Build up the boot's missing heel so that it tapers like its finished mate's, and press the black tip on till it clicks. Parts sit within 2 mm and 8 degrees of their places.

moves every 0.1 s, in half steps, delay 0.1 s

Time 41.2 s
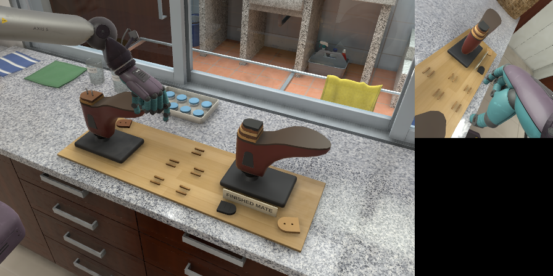C538 R473636447497600501595503468047t515504624i515589626m506543574r490541566l479539560e363560430

R625530406501480497500
R626532407501478497500
R627536409502480496500
R628538411502480496500
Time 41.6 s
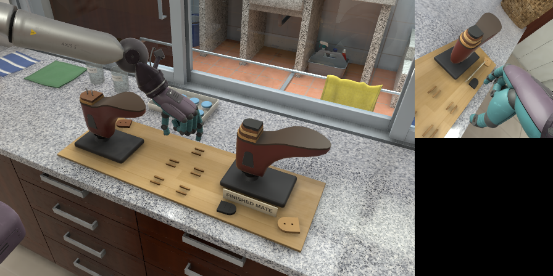C538 R492641434497600500598503479047t515504624i515589626m506543574r490541566l479539560e383558426

R629542412502480496500
R629546415500480496500
R629550420500480496500
R628554425501480497500
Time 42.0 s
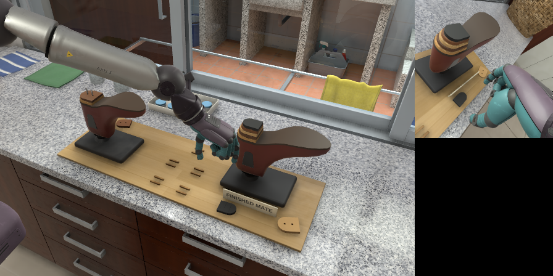C538 R514649419498600499600501490047t515504624i515589626m506543574r490541566l479539560e406561418

R629560431501480497500
R630566436502482496500
R627574447502486496500
R622578457
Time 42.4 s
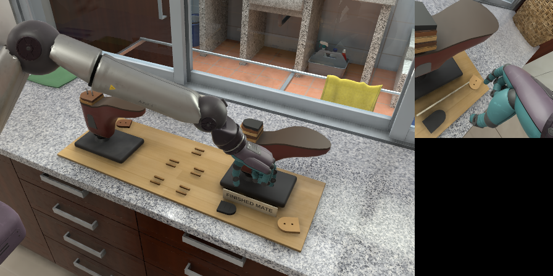C538 R539661407499600499600501502047t515504624i515589626m506543574r490541566l479539560e428573407

R606578474502496499500
R589574487
R566562499
R545548505
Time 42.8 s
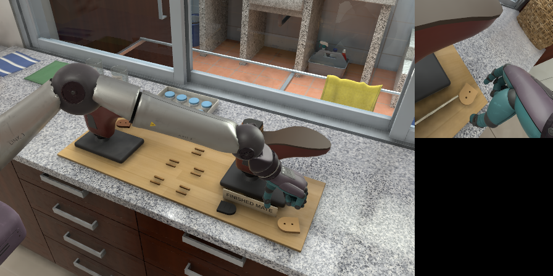C538 R554674405499600499600501503047t515504624i515589626m506543574r490541566l479539560e442591402

R523528507
R509512504
R501502502
hold
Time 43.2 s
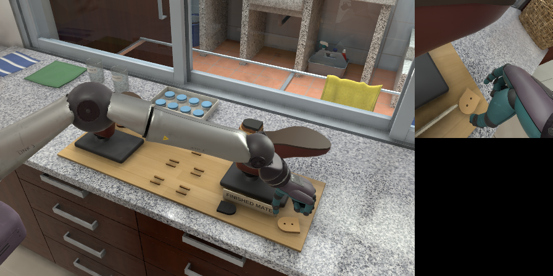C538 R557676406500600500600500503047t515504624i515589626m506543574r490541566l479539560e445596401

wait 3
R494498501
hold
hold
R497496499
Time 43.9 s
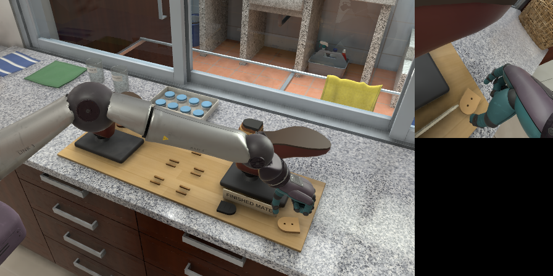C538 R556676406500600500600500503047t515504624i515589626m506543574r490541566l479539560e445596402

hold
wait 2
R497508499t500503500i500499500
R496522498t500504500m500500498r500500499l500501498
R494536499501500497500t500503500m500501500r500499500l500500499e505518511
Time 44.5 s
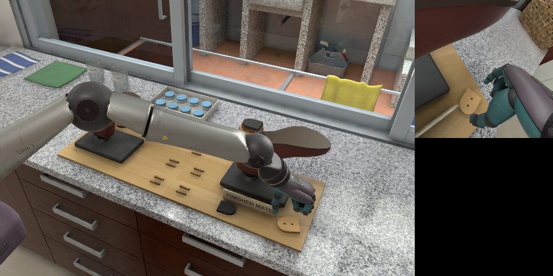C538 R556678406500600500600500503044t515507624i515588626m506543574r490541565l479539559e445597402

R494546499t500498500m500500501l500500501e505524511
R496546500r500500501l500500501e506526510
R497544499t500498500e508526502
R498534497e509522499
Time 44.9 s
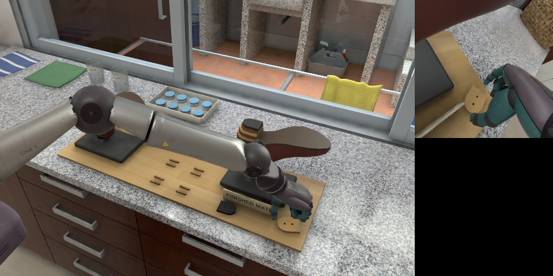C538 R556686406501600500600499503045t515505624i515588626m506543574r490540566l479539560e446601403

R498526497e507516496
R497514499
R497506499
hold
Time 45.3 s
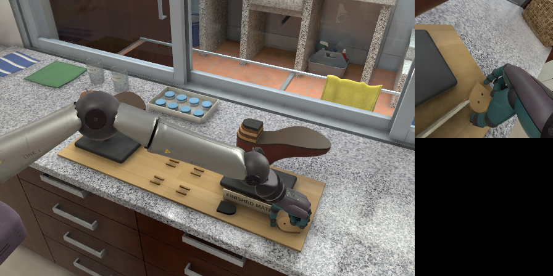C538 R556689406501600500600499503045t515505624i515588626m506543574r490540566l479539560e447603403

hold
Rt500505500i500497500
R499498498
Rt500505500i500496500
Rt500505500i500496500
Ri500496500
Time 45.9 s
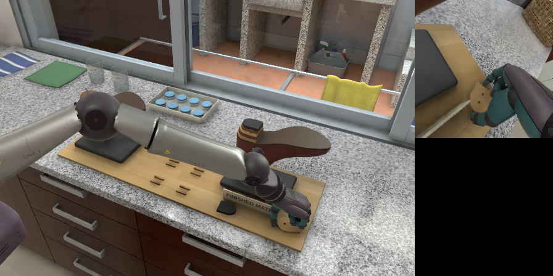C538 R556689406501600500600499503039t515509624i515585626m506543574r490540566l479539560e447603403

Rt500504500i500496500
Rt500504500i500496500
Rt500504500i500496500
Rt501500500i501500500
Rt501504500i501496500m500500498r500500499l500500499
Rt500504500m500500497r500500497l500500497
Rm500500497
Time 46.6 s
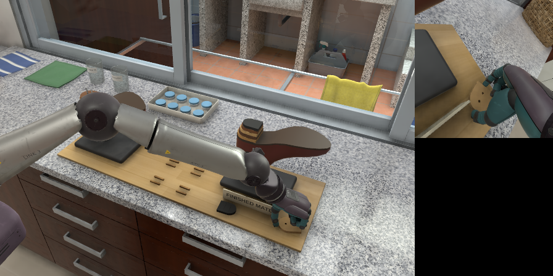C538 R556689406501600500600499503035t515512624i515582626m506543573r490540565l479539559e447603403

Rt500505500i500495500m500500497r500500497l501500497
hold
R496498500m500500497r500501498l500501498
hold
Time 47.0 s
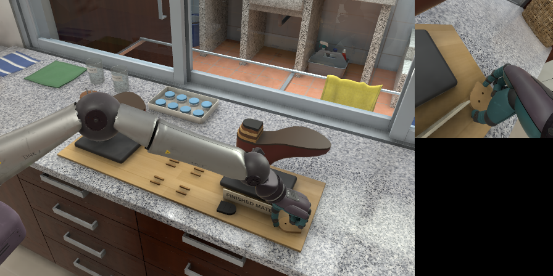C538 R556689406501600500600499503035t515512624i515581626m506543569r491540562l479540555e447603403

hold
hold
R501480497
R502458496
R502424496t501504500
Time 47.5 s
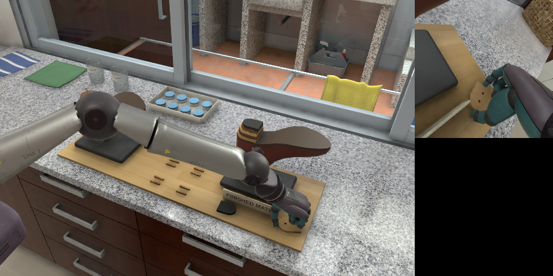C538 R556688406501600500600499503034t515513624i515581626m506543568r490541561l479540555e446602403

R496400500
R473378514500502500500i500496500m500500501l500500501
R448372530
R418378546500504500500
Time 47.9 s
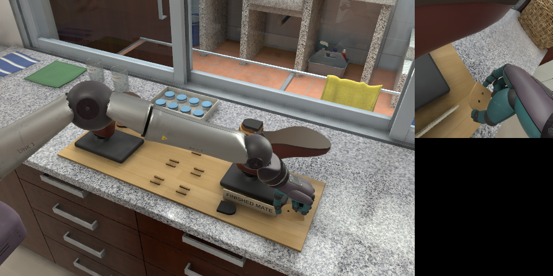C538 R553668408501600500600499502034t515513625i515581626m506543569r490541561l478540555e441590404

R398390559500506500500
R383406566498510501500
R375420571498510501500
R368432573498512501500
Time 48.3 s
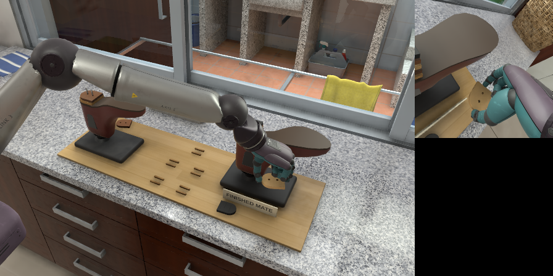C538 R535651419501600500600499498034t515513625i515581626m506543569r490541561l478540555e423572414

R365438575501512502500
R363446576501514502500
R362452577501514502500e366462550
R360458578498514501500
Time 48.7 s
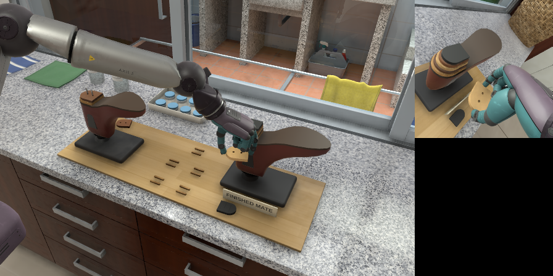C538 R512642432501600501599499490034t515513625i515581626m506543569r490541561l478540555e400562422

R358460579498512501500
R358464579498512501500
R358468579498512501500
R358472579498514501500
